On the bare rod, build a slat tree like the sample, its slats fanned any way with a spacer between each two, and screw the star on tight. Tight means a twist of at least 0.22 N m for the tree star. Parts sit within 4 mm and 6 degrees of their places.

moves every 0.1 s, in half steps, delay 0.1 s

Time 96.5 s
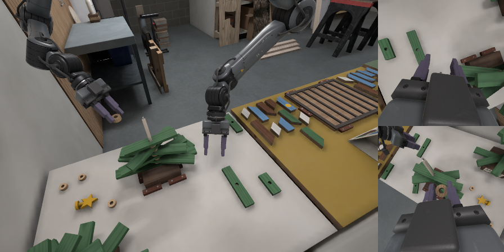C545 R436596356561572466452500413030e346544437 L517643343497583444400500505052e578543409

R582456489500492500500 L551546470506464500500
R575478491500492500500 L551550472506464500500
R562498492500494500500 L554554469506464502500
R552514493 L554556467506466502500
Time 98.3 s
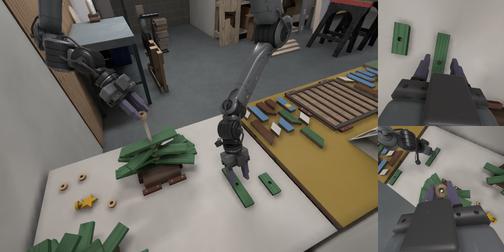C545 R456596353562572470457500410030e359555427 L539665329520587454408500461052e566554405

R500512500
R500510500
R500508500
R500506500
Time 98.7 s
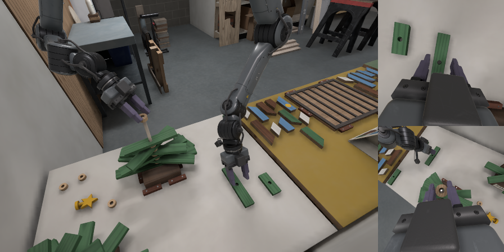C545 R456598353562572470457500410030e359555428 L539665329520587454408500461052e566554405

hold
R500500500
hold
R500502500 L500502500
R500514500 L500510500494500498500
R500530500 L501518498489500495500
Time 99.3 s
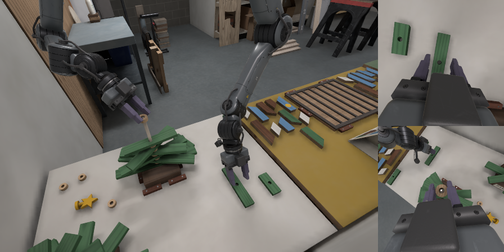C545 R456599353562572470457500410030e360555428 L539665329520586453408500461052e565555405

R500554500 L501522498482500491500
R500574500 L501522496478502490500
R498576499 L500522500480502490500
R498570499 L500520500481500493500
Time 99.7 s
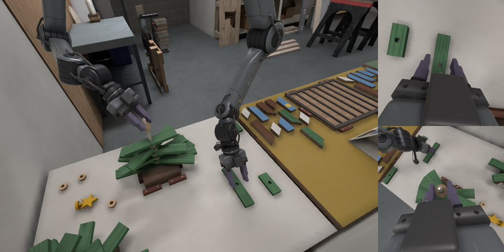C545 R456612353562572470457500410030e363557431 L539670329524578442408500462052e556559404

R498558499 L498518499487500494500
R498544499 L500518500
R498528499 L500516500498500499500
R500516500500500500516 L500512500498500499460
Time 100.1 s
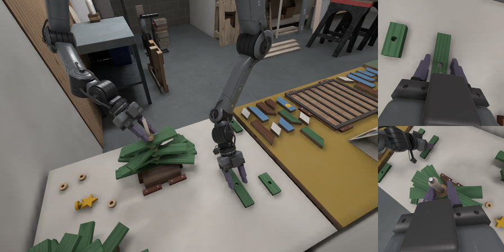C545 R456623353562572470457500410030e365558431 L539674329527572436408500462052e550562403

R500508500 L500508500500500500460
L498504499500500500460
hold
L500500500500500500460
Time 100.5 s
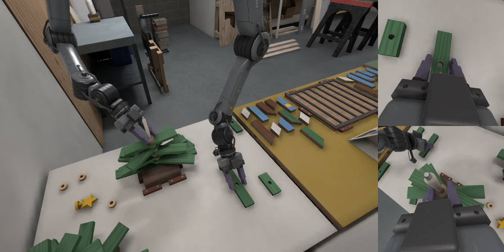C545 R456625353563572470457500410034e365558431 L539676329527572436408500462040e549562402

L500500500
hold
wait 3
R486488507 L500490500
R468476512 L498474501e527488507
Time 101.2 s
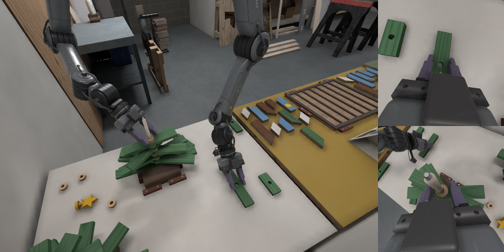C545 R456625353563572470457500410046e364558432 L539676329527572436408500462039e549562403

R441468519499502502500 L488452505
R422464523501506502500 L480432507500504500500
R404474520503514503500 L464420509500510500500
R396490511503522503500 L454414510500516500500
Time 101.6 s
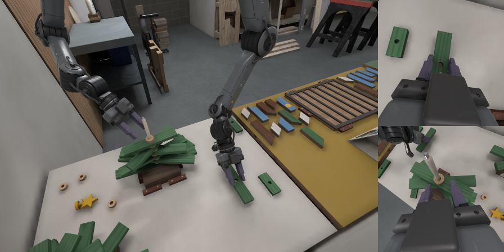C545 R441617357560573468453500412046e352549439 L536664330525572436407500464039e559557408

R393510505503526505500 L445412512500522500500e548470513
R395526497504530507500 L441414513498524499500e544472507
R399540490504534507500 L438418515498526499500e534476505
R400550486507536506500 L432420515498528499500
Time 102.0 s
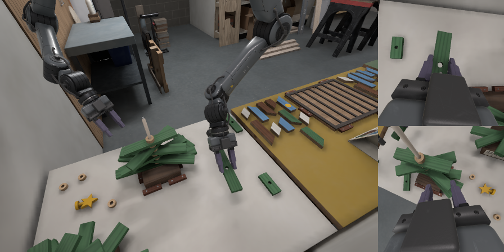C545 R418621358549577459436500423046e345541448 L523644333514572432402500479039e569551410

R408556482507536506500 L431422517498528499500
R411560478506536508500 L427424518498530499500
R416566480507534506500 L427426518500532500500
R417570478507536504500 L425424517500532500500
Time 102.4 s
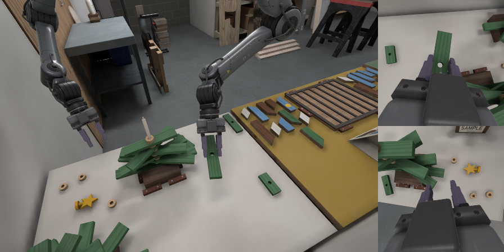C545 R398633354533581451418500443046e347542449 L508627337499572431400500502039e573547411

R420572475507534504500 L425426517498532499500
R424572474509532505500 L424428521498532501500e503498495
R425574472507530504500 L422428521499530502500e497504495
R431572473507528504500 L423430519500528500500
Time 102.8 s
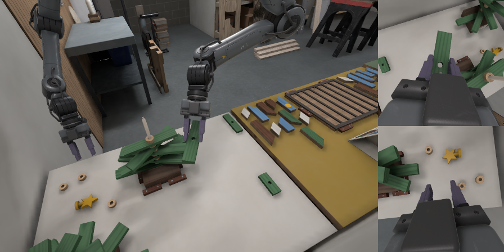C545 R380650348519584450406501466046e353549444 L491611342482572433403500526039e574547410

R440564478505522503500 L420432520500528500500
R451552483503516503500 L420434522499526502500
R468538489 L420440522500524500500
R481522493502502501500 L420450520500520500500
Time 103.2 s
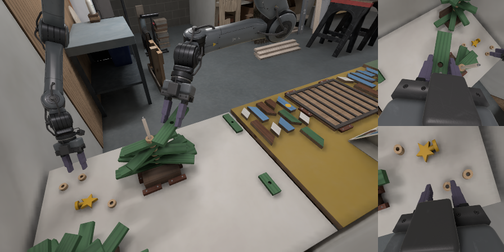C545 R368663344510586450402500480046e359554436 L474596346469572438411500545039e565552414

R490508497 L425466519500516500500
R498502499 L433484519500514500500
L444504516e453518504
L456516511499502502500e465514499
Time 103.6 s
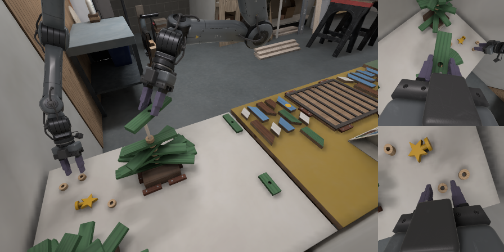C545 R366665343510587451402500481046e359554434 L458590351462572442416500555039e551557418

L473518507e482508499
L490516506
L498510501
hold
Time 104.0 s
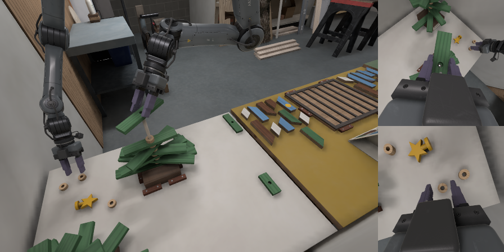C545 R366665343510587451402500481046e359554434 L453594352461572442417500555039e549558418

hold
hold
hold
L502502501
L502504501
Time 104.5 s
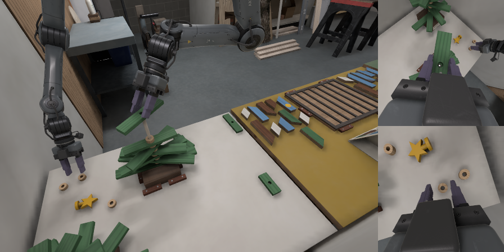C545 R366665343510587451402500481046e359554434 L453594352461572442417500555039e549558418

L502506501
L500510500
L500512500
L500510500
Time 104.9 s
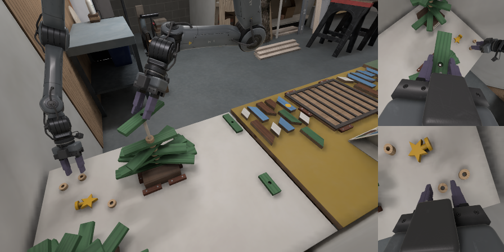C545 R366665343510587451402500481046e359554434 L453596352461572442417500555039e550558417

L500510500
L500512500
L500508500
hold
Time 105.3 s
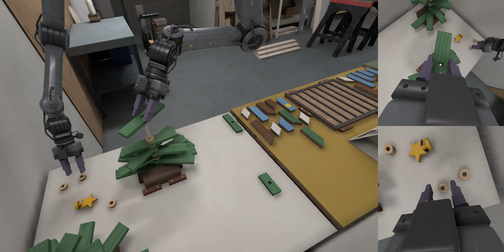C545 R366665343510587451402500481046e359554434 L453598352461572442417500555039e551558416

hold
R501508498494500498500 L500510500500494500500
R501516498488500497500 L502526501500488500500
R500524500480500497500 L502546501500478500500
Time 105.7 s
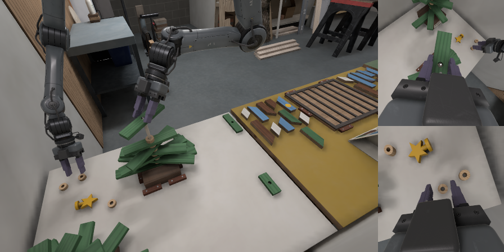C545 R366667343511584447402500480046e360555434 L453601352464572440414500551039e549559418

R499526498474500495500 L502562499500470500500
R500524500478500496500 L502564499500468500500
R500518500482500497500 L504560499501470498500
R501518498486500496500 L504550499501474498500
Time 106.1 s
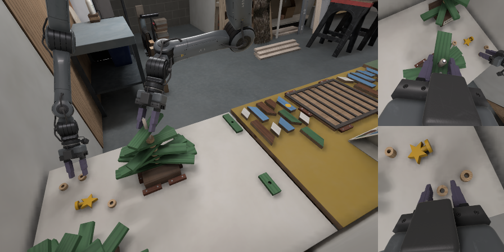C545 R366672342513574434402500480046e365558432 L454615352479572434405500530039e538560422

R500520500492502498500 L502540501500480500500
R501516498 L502526499500488500500
R502512501500500500460 L502514501500492500513
R498508499500500500460 L502506501
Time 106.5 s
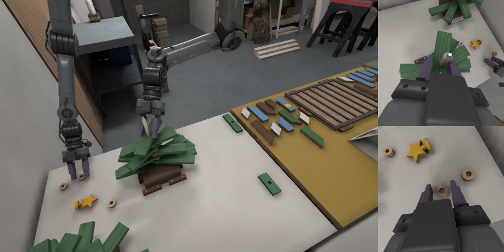C545 R366675342513572432402500481046e368560428 L454621352486571431402500519039e532560424

R500506500500500500460
hold
R500500500500500500467 L500500500
hold
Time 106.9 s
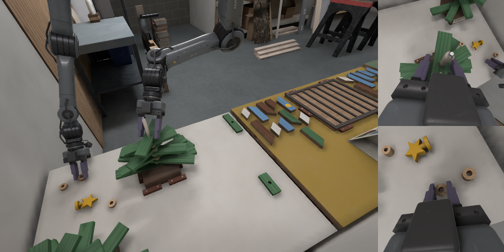C545 R366676342513572432402500481029e369560428 L454621352487572431402500519052e532560424

hold
hold
hold
hold
R500500500500500500517
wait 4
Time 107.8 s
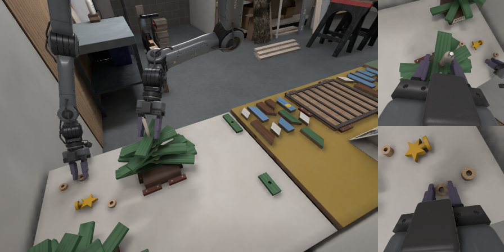C545 R366676342513572432402500481046e369560428 L454621352487572431402500519052e532560424

hold
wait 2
R500486500 L503490513e508498502
R500472500 L510480532
R499466502 L522472558502506501500
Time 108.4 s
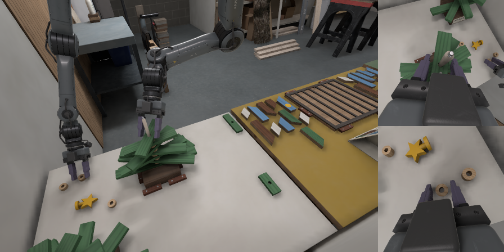C545 R366674342513572432402500481046e367559431 L455620354487571431402500519052e534559425

R500466500502500501500 L535472578502512499500
R502476499506500502500 L543480578501522498500
R501486498512500503500 L543492571502532499500
R501492496520500503500 L543502563502536499500e606466474
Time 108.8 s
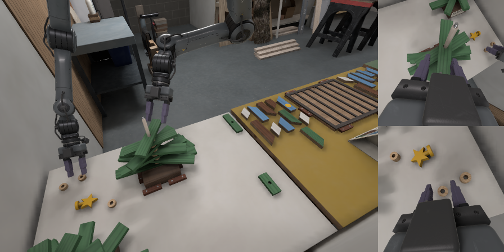C545 R366668342513574434402500481046e363557436 L463615370479573435405500532052e552552429

R502492494524500504500 L542508559502536499500e601466463
R499490496522500504500 L540510552502536499500
R501492498518500503500 L539512550504538499500
R501494498512500503500 L539514548504538499500
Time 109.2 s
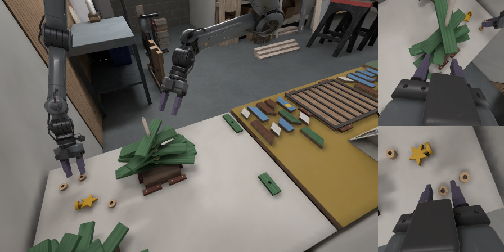C545 R366666341510584447402500481046e360555434 L472616382463574445417500556052e572544420

R501494496508498502500 L540516546502536499500
L536518543502536499500
L535518540503538497500
L535518538503538497500
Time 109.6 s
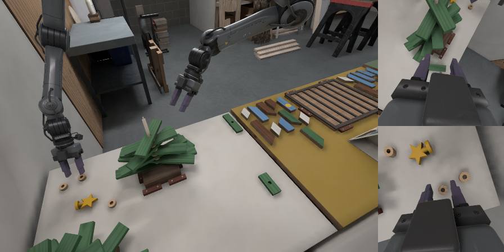C545 R366665341510587451402500480046e359555433 L480620392450576459437500577052e584537409

L535518538503538497500
L536520536501536496500
L536520536501536498500
R500500500 L536520535502538499500
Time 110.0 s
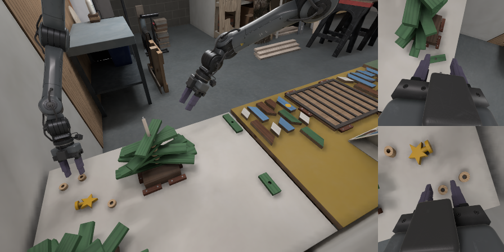C545 R366665341510587451402500480046e360555433 L488624401443578475461501592052e591531399

L537520533503538497500
L537522533501536496500
L537522533501536496500
L538522529501538496500
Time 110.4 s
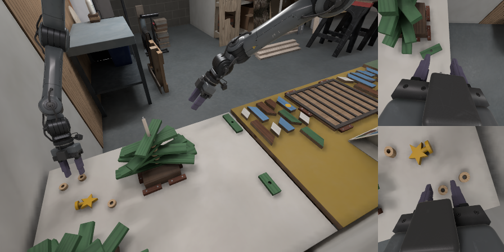C545 R366665341510587451402500480046e360555433 L496629408440580493488500599052e594526391

L540524527501538496500
L540524527501536496500
L540526527501536496500
L541526525499538498500
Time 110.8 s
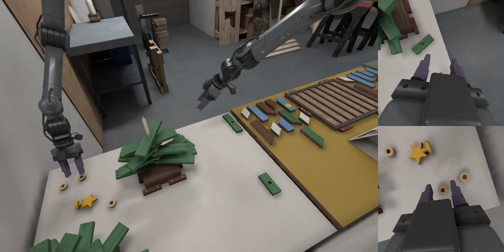C545 R366665341510587451402500480046e360555433 L505634414443581510516500599052e595524385

L544528522499538498500
L544528522499536496500
L544528520499536496500
L546530521499536496500
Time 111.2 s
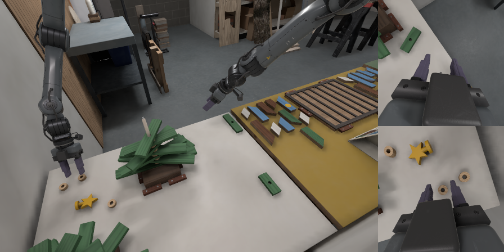C545 R366665341510587451402500480046e360555433 L515640419450583524544500590052e595525382

L549532517499536498500
L550534515499538498500
L550536515499538496500
L552538514499536498500
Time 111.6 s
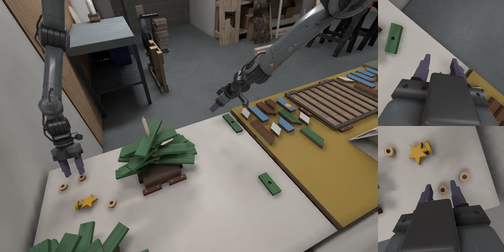C545 R366665341510587451402500480046e360555433 L526648423460584536567500574052e593527379

L557540511497536497500
L562542508497536497500
L561544506499536498500
L558544501499532498500
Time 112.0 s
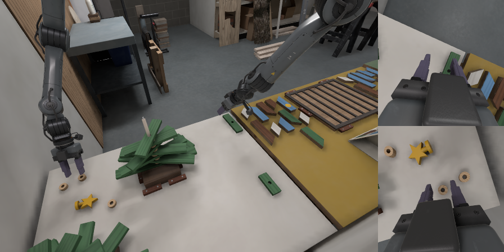C545 R366665341510587451402500480046e360555433 L539657425473586544585500553052e590531378

L551538501499524498500
L537528500498514499500
L525518500
hold
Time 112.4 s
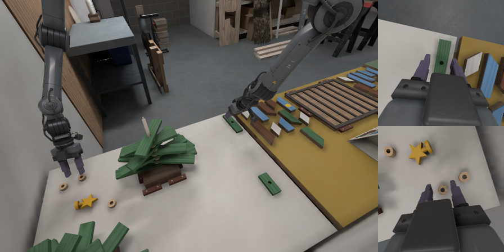C545 R366665341510587451402500480046e360555433 L549664426480586546592500539052e588535378

L504502501
hold
L500500500
R500502500
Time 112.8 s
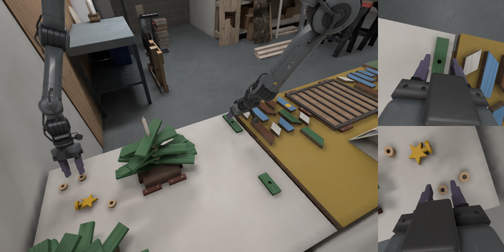C545 R366665341510587451402500480046e360555433 L549665426480586546592500539052e588535378

R500508500494500498500
R499514502488500497500
R501522504481500495500
R501526504476502496500
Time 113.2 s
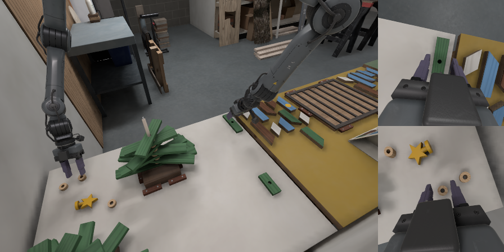C545 R366668341512582444402500480046e362556433 L549665426480586546592500539052e588535378

R499524504478502496500
R499520502480500497500
R498518499486500498500
R500518500492500498500
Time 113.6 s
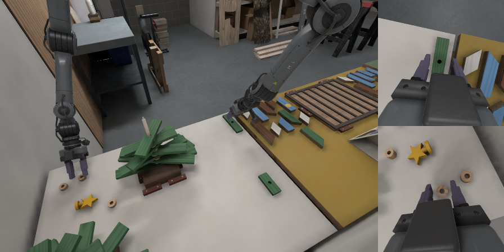C545 R366673342513573433402500481046e367559431 L549665426480586546592500539052e588535378

R500516500
R499514502500500500460
R499508502501500502460 L500500500
R501504498500500500460
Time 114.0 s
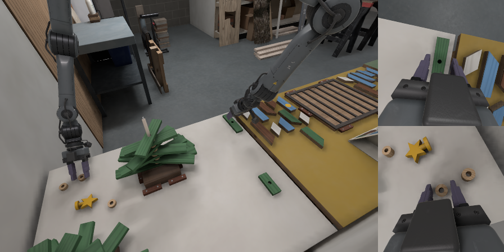C545 R366676342513572432402500481046e369560428 L549665426480586546592500539052e588535378

R500502500500500500500
R500500500500500500460
R499500502500500500471
R500500500
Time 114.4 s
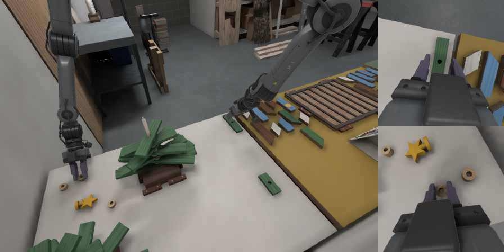C545 R366676342513572432402500481029e369560427 L549665426480586546592500539052e588535378

hold
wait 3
R500488500
R502474501
R510452503500498500500
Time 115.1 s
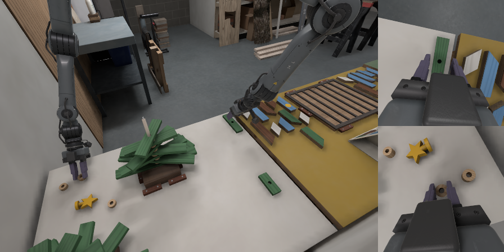C545 R366673342513572432402500481029e368559431 L549665426480586546592500539052e588535378

R524432504500494500500e457472561
R538418504500488500500
R550412505500484500500
R559412505500480500500
